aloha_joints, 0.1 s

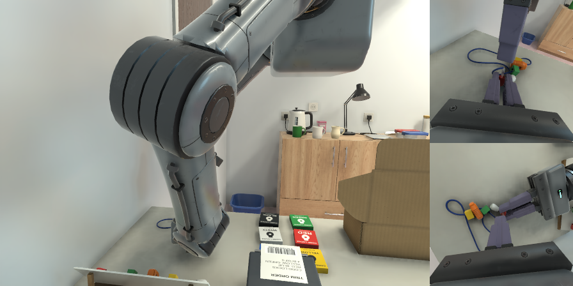R joints 45 24 -84 101 -62 -27 147, 296 31 59, -11 38 -92, -1 92 38, 0. L joints 39 47 -117 98 22 9 -142, 286 62 18, 28 -85 -44, -95 -31 0, 13. Torso joints 536. Base. Camera 104 740 380, 17 -97 -18, -99 -17 0
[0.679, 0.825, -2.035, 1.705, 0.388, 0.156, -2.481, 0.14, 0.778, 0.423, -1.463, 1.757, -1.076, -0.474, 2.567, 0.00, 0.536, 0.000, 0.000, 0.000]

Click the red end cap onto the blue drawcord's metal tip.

[0.680, 0.820, -2.035, 1.701, 0.383, 0.140, -2.480, 0.00, 0.772, 0.410, -1.467, 1.735, -1.073, -0.479, 2.568, 0.00, 0.536, 0.000, 0.000, 0.000]
